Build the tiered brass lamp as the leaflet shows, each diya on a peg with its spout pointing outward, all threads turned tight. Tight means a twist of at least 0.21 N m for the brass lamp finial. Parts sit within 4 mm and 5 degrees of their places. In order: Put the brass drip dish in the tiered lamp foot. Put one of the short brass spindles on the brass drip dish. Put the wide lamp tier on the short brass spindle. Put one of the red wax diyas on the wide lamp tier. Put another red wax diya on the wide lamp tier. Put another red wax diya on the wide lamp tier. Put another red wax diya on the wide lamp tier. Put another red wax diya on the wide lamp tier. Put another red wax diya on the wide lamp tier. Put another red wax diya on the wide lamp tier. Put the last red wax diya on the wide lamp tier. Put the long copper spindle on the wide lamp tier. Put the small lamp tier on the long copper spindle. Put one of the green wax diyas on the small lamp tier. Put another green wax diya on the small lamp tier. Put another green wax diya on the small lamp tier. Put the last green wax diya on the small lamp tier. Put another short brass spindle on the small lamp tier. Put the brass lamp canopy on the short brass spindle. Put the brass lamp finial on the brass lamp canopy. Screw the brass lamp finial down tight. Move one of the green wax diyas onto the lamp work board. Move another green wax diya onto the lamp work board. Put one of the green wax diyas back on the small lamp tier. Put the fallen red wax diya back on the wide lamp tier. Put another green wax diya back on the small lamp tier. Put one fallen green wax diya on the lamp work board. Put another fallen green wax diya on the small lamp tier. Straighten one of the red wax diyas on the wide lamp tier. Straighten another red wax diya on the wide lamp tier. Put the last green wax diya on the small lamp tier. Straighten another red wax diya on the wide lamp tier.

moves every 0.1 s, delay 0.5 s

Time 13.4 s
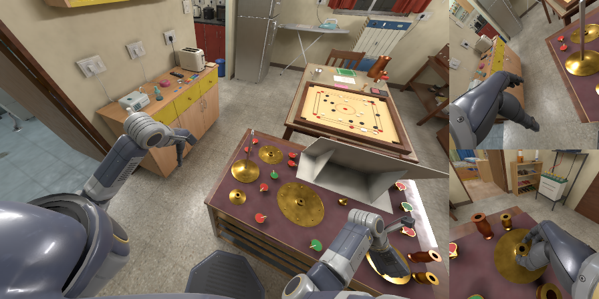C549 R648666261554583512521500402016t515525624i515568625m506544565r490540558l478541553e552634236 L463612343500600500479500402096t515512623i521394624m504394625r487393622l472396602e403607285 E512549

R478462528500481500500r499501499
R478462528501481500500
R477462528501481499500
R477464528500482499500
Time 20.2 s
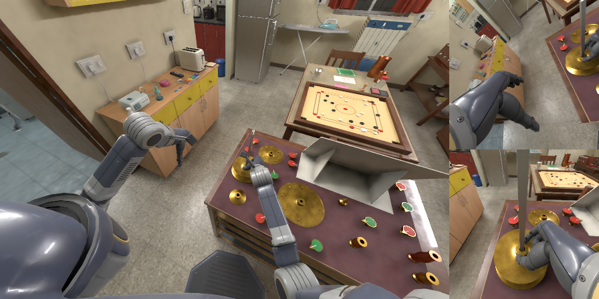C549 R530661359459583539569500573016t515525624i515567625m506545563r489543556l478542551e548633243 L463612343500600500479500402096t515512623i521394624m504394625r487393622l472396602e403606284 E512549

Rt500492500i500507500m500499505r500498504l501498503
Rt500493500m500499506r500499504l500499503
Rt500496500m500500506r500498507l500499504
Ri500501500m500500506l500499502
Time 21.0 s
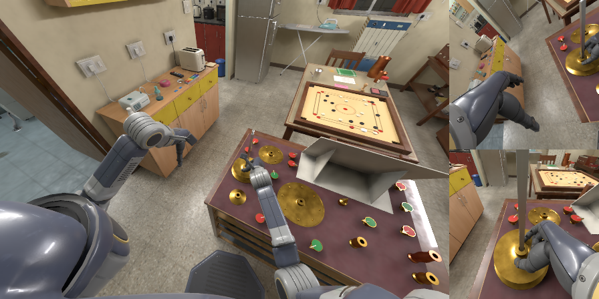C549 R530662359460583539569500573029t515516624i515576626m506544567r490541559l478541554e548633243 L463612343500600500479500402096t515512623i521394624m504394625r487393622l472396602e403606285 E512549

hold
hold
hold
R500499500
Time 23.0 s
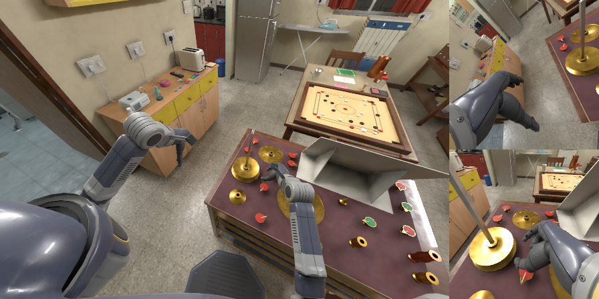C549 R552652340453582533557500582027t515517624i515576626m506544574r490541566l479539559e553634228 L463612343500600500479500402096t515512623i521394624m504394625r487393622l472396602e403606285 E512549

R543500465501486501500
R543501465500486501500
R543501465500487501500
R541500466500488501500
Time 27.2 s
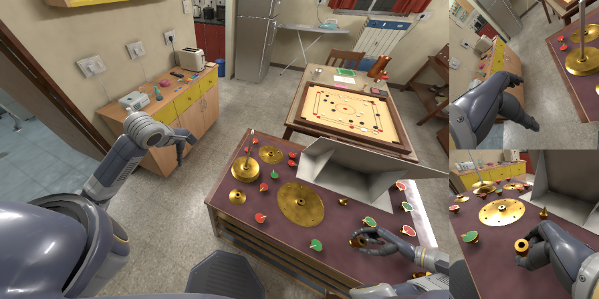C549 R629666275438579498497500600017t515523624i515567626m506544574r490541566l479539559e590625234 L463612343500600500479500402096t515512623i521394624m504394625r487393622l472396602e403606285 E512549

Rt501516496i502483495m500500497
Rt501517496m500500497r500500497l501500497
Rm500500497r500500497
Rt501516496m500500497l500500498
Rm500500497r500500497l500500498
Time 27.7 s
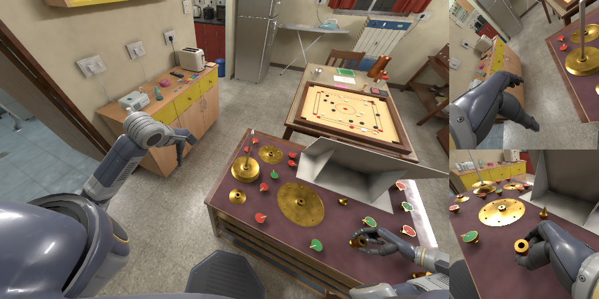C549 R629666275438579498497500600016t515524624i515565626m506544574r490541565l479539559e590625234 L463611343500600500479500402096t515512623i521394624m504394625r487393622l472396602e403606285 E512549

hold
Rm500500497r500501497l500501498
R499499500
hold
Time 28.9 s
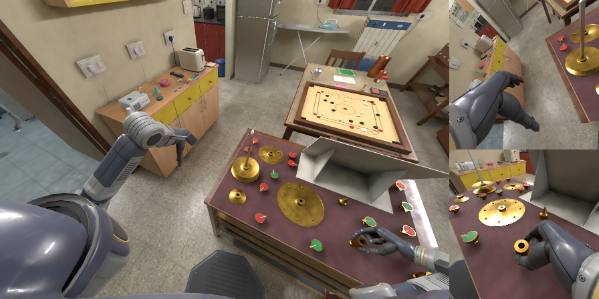C549 R629666275438579498497500600015t515524624i515564626m507544563r490542557l478541552e590625234 L463611343500600500479500402096t515512623i521394624m504394625r487393622l472396602e403606285 E512549

R474464523500499500500e492504496
R469468527500498501500e492504496
R467472530500498501500e493504499
R466475531500498501500
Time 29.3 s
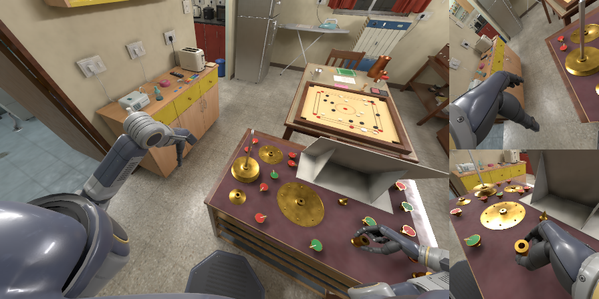C549 R628660276438579498497500600015t515524624i515564626m507544563r490542556l478541552e589625234 L463611343500600500479500402096t515512623i521394624m504394625r487393622l472396602e402606285 E512549

R466476532
R466475532501499500500
R466475531501498500500
R466475530
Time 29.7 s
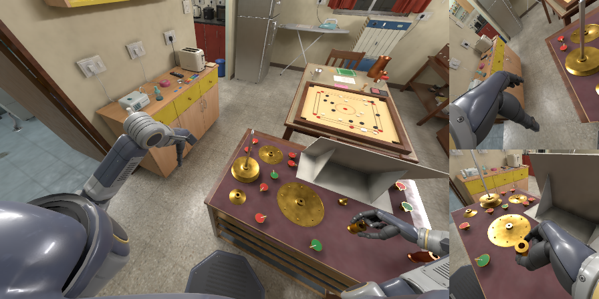C549 R618645285439579497495500600015t515524624i515564626m507544563r490542556l478541552e586627233 L463612343500600500479500402096t515512623i521394624m504394625r487393622l472396602e403606285 E512549

R466475530500498501500
R467475531
R467475531500498500500
R466475531
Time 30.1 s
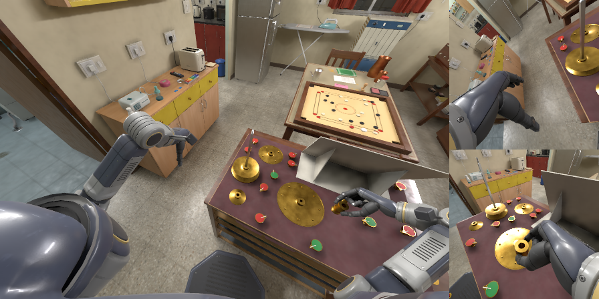C549 R603634299439579495492500600015t515524624i515564626m507544563r490542556l478541552e583628236 L463612343500600500479500402096t515512623i521394624m504394625r487393622l472396602e403606285 E512549

R466475531501499500500
R467475531501498501500e509489521
R467475531
R467475530500499500500
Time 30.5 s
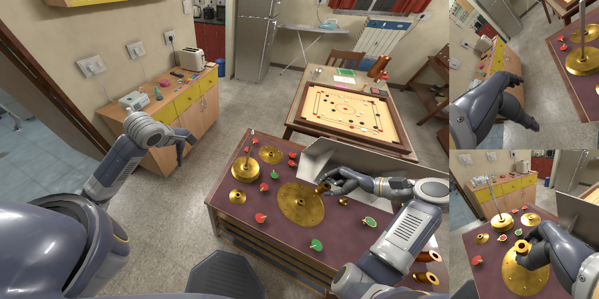C549 R589624313439579493489500599015t515524624i515564626m507544563r490542556l478541552e584627242 L463611343500600500479500402096t515512623i521394624m504394625r487393622l472396602e403606285 E512549

R466475530500498500500
R466475531501498500500
R467475531
R467475530501499500500
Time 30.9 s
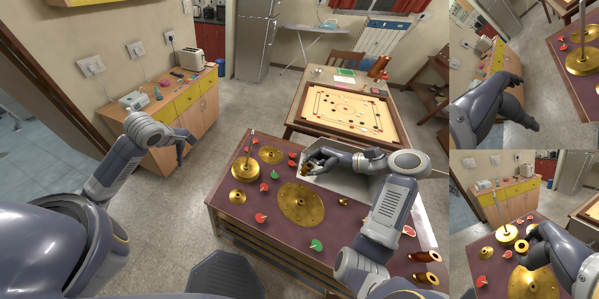C549 R574613327439579492486500599015t515524624i515564626m507544563r490542556l478541552e587623251 L463612343500600500479500402096t515512623i521394624m504394625r487393622l472396602e403606285 E512549

R467475530500498500500
R468476529
R471478526501499501500
R478483520501499501500
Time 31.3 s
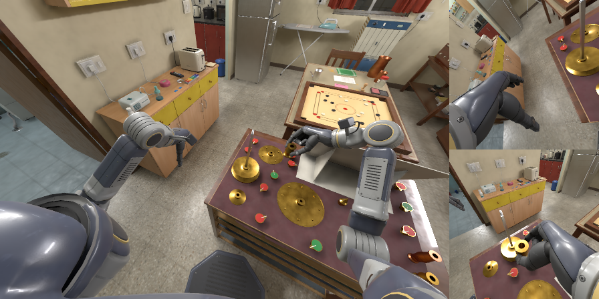C549 R559603341439579490483500599015t515524624i515564626m507544563r490542556l478541552e589616264 L463612343500600500479500402096t515512623i521394624m504394625r487393622l472396602e403606285 E512549

R485487513
R493493506
R498497501
hold
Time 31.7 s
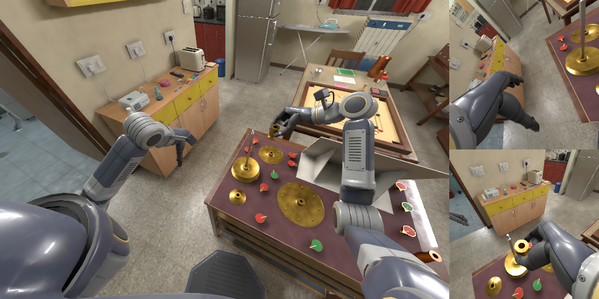C549 R545592355440579488481501598015t515524624i515564626m507544563r490542556l478541552e587606279 L463612343500600500479500402096t515512623i521394624m504394625r487393622l472396602e403606284 E512549

R501499498
hold
hold
R501499498
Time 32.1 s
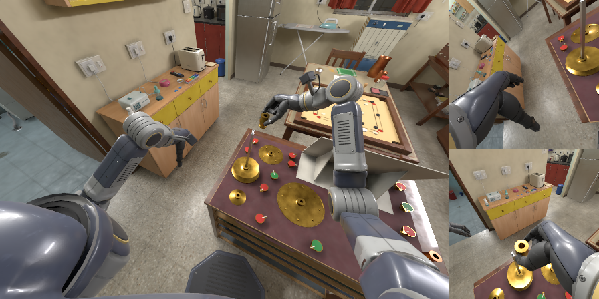C549 R538587361439579488480500598015t515524624i515564626m507544563r490542556l478541552e585600285 L463612343500600500479500402096t515512623i521394624m504394625r487393622l472396602e403606284 E512549

R502500498
hold
R501499498
hold
hold
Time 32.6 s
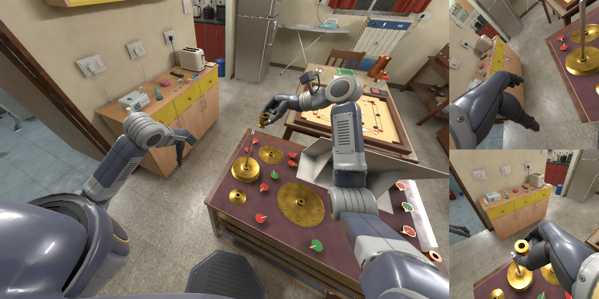C549 R538587362439579488480500598015t515524624i515564626m507544563r490542556l478541552e584600285 L463612343500600500479500402096t515512623i521394624m504394625r487393622l472396602e403606284 E512549

R490499497
R480500496t502517496m500501500r500501499l500501499e496501502
R478504496
R483507496
R491511497
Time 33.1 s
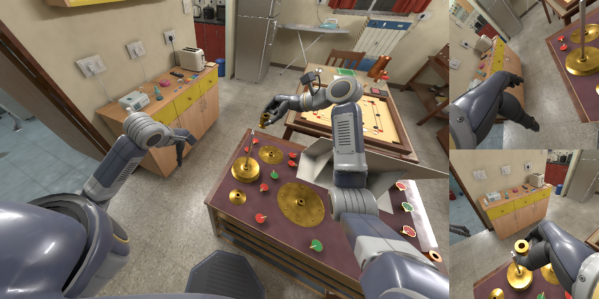C549 R538587361439579488480500598015t515524624i515564626m507544563r490542556l478541552e585600285 L463612343500600500479500402096t515512623i521394624m504394625r487393622l472396602e403606284 E512549

R497515498
R501516499
R501516499
R501518498
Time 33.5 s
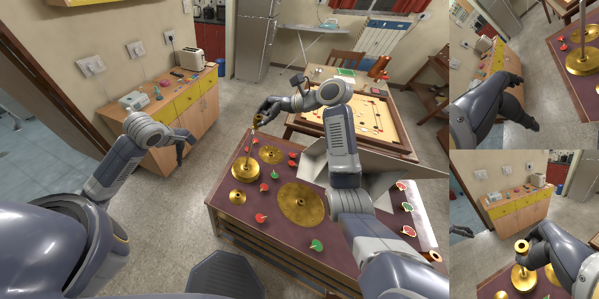C549 R531589361439579488480500598015t515524624i515564626m507545563r490543556l478542551e583601285 L463611343500600500479500402096t515512623i521394624m504394625r487393622l472396602e403606284 E512549

R500522498
R500531499
R501540499
R501547499
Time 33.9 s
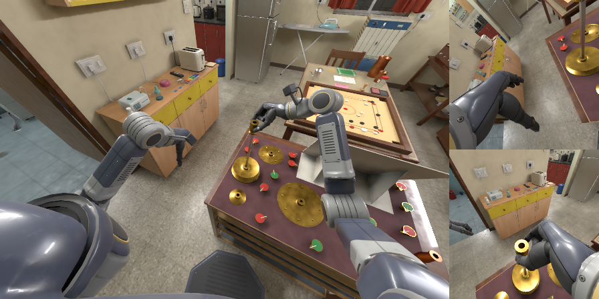C549 R529596360439579488480500598015t515524624i515564626m507545563r490543556l478542551e581606282 L463611343500600500479500402096t515512623i521394624m504394625r487393622l472396602e403606284 E512549

R500550499
R500551499e495514482
R500551499
R500550499
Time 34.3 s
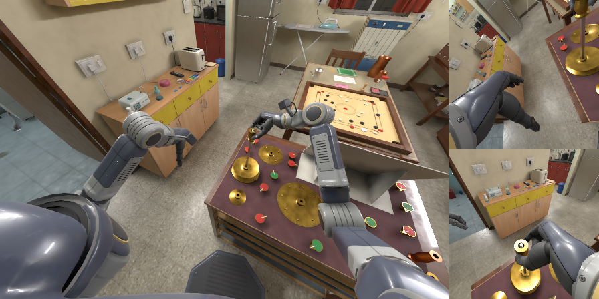C549 R529607360439579488480500598015t515524624i515564626m507545563r490543556l478542551e580610279 L463611343500600500479500402096t515512623i521394624m504394625r487393622l472396602e403606284 E512549

R500548499
R500541499
R500533499
R500522499
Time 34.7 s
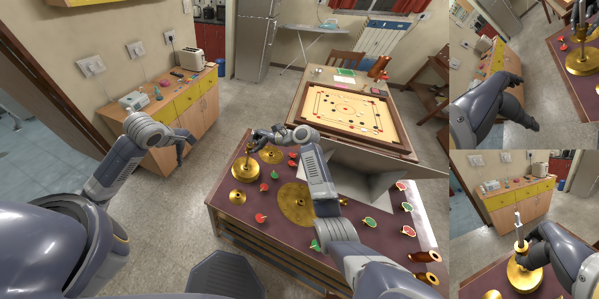C549 R529632361439578488480500598015t516524624i515564626m507545563r490543556l478542551e576620269 L463612343500600500479500402096t515512623i521394624m504394625r487393622l472396602e403607284 E512549

R500514499t501512497i502489497
R500506499t500504499i500496499
Rt500499500i500501500
Rt500498500i500502500
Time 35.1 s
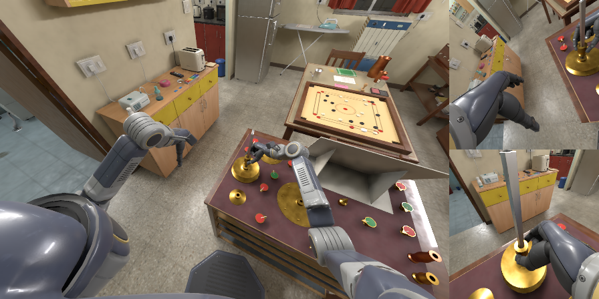C549 R529649360439578488480500598015t516524624i515564626m507545563r490543556l478542551e574622265 L463612343500600500479500402096t515512623i521394624m504394625r487393622l472396602e403607284 E512549

Rt500497500i500503500
Rt500496500i500504500
Rt500493500i500509500m500499505r500498504l501498504
Rt500497500m500499506r500499503l500499503
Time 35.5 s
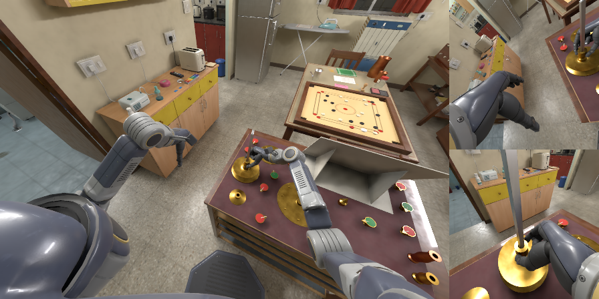C549 R529655361439579488480500598018t516522624i515565626m507545563r490543556l478542551e573623264 L463612343500600500479500402096t515512623i521394624m504394625r487393622l472396602e403607284 E512549

Rt499500500m500500506r500498507l501498506
Rt500502500m499500506r500499504
Rm499500505l500499502
Rt500501500m500499504r500500502l500500502
Rm500500502r500500502
Rl501499502
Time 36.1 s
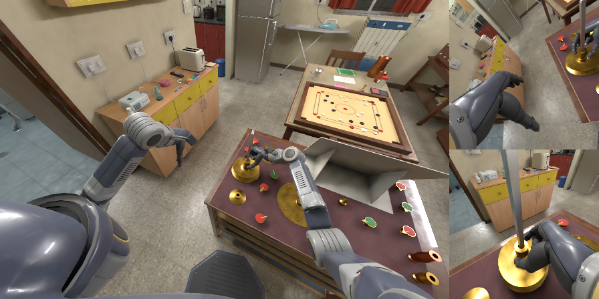C549 R529655361439579488480500598027t515517624i515573626m507544567r490541558l478540553e573623264 L463612343500600500479500402096t515512623i521394624m504394625r487393622l472396602e403607284 E512549

Rm500500501r500500502l501500502
R502498499t500497500i500502500r500500502
R512492501l500500501
R523484503
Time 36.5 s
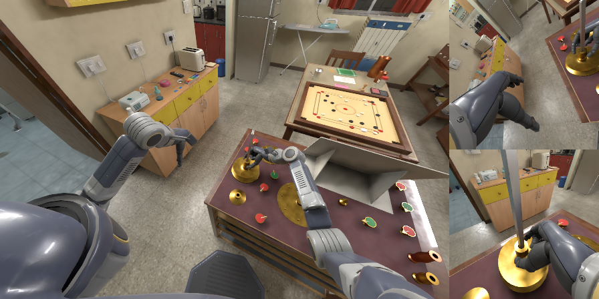C549 R529655361439579488480500598026t515519624i515575626m506544573r490540563l478539558e573623264 L463612343500600500479500402096t515512623i521394624m504394625r487393622l472396602e403607284 E512549

R536480500500500499500
R545481494501499498500
R546490482501498498500
R543501470500498497500e512506480
R539509463500498496500e508510473
R537512460501498496500
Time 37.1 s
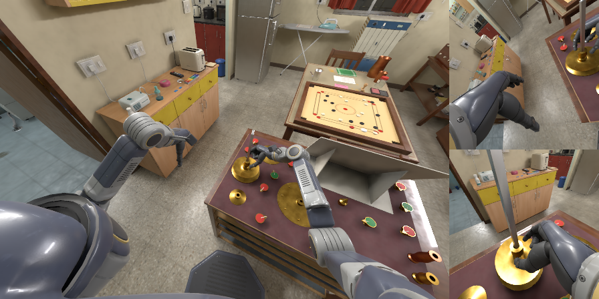C549 R534652361439579488480500598029t515516624i515577626m506544574r490540566l479539560e575622265 L463612343500600500479500402096t515512623i521394624m504394625r487393622l472396602e403607284 E512549

R536513460501497496500
R536513461501497496500
R536513461501497496500
R536513461500498496500
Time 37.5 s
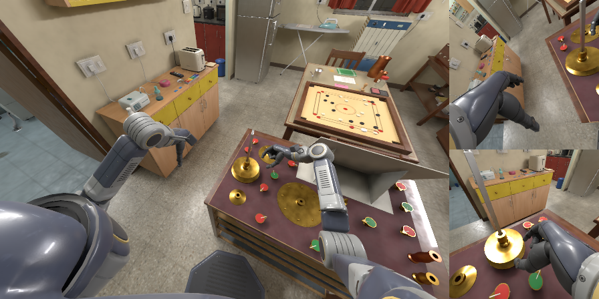C549 R555648352443581488478500598029t515516624i515577626m506544574r490540566l479539560e580624257 L463612343500600500479500402096t515512623i521394624m504394625r487393622l472396602e403606284 E512549

R536513461500498496500
R534514463501498496500
R527516471501498497500
R518515480500498498500
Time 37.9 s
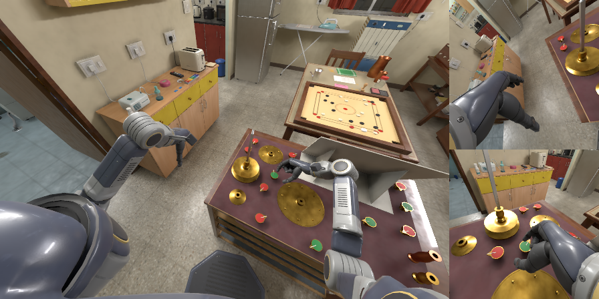C549 R569653338448584488476499597029t515516624i515577626m506544574r490540566l479539560e579627248 L463612343500600500479500402096t515512623i521394624m504394625r487393622l472396602e403606285 E512549

R508509490
R502503497
hold
hold
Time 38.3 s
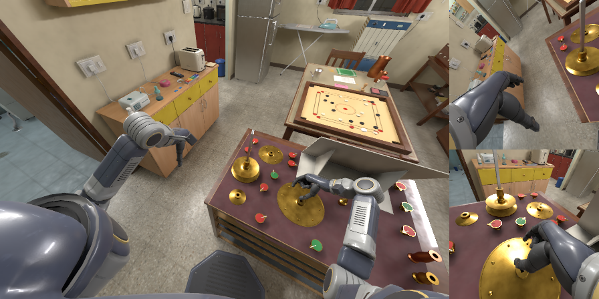C549 R585659321453587488473499596029t515516624i515577626m506544574r490540566l479539560e577630240 L463612343500600500479500402096t515512623i521394624m504394625r487393622l472396602e403606285 E512549

hold
hold
R500499500
hold
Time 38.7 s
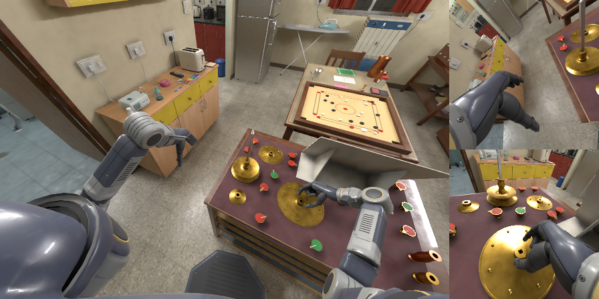C549 R590663316454588487471499596029t515516624i515577626m506544574r490540566l479539560e577630239 L463612343500600500479500402096t515512623i521394624m504394625r487393622l472396602e403606285 E512549

R499499500
hold
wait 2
R499506498
R499512497
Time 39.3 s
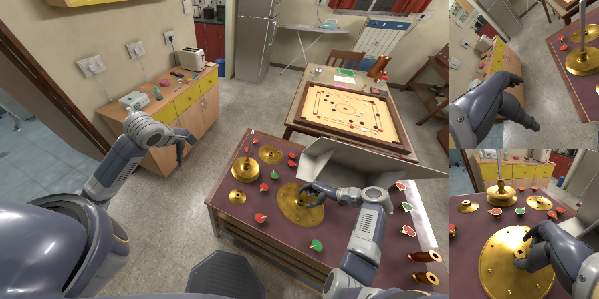C549 R590663316455588487471499596029t515516624i515577626m506544574r490540566l479539560e577630239 L463612343500600500479500402096t515512623i521394624m504394625r487393622l472396602e403606285 E512549

R499514498
R499513498
R499507499
R500502499
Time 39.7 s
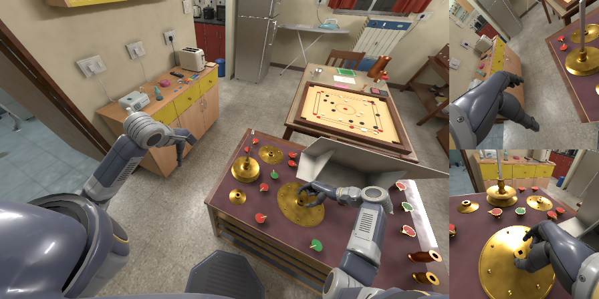C549 R589663316455588487471499596029t515516624i515577626m506544574r490540566l479539560e577630239 L463612343500600500479500402096t515512623i521394624m504394625r487393622l472396602e403606285 E512549

hold
Rt500505500i500495500
Rt500506500i500494500
Ri500494500
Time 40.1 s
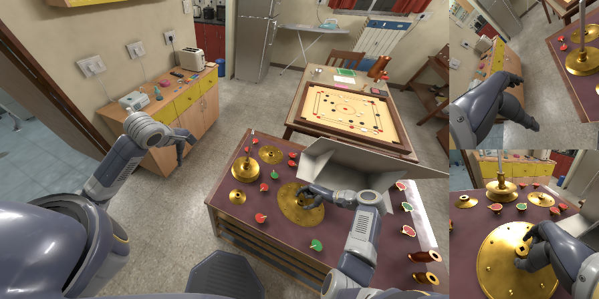C549 R589669316455588487471500596029t515516624i515577626m506544574r490540566l479539560e576630238 L463612343500600500479500402096t515512623i521394624m504394625r487393622l472396602e403606285 E512549

Rt500505500i500493500
Rt500504500i500493500
Rt500504500i500493500
Rt500501500i500496499
Rt501511497i502487496m500500499r500500499l500500499
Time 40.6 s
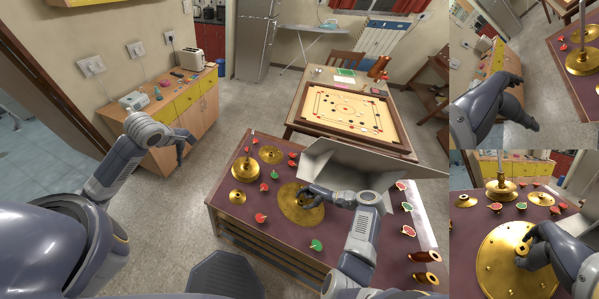C549 R589669316455588487471499596023t515520625i515573626m506544574r490540566l479539560e576630238 L463612343500600500479500402096t515512623i521394624m504394625r487393622l472396602e403606285 E512549

Rt502522493i504477492m500500497r500500497l501500497
Rt503529490i505471489
Rm500500497r500500497
Rt502528491m500500497r500500497l501500497
Rm500500497
Rt505527491i493475488m500500497r500500497
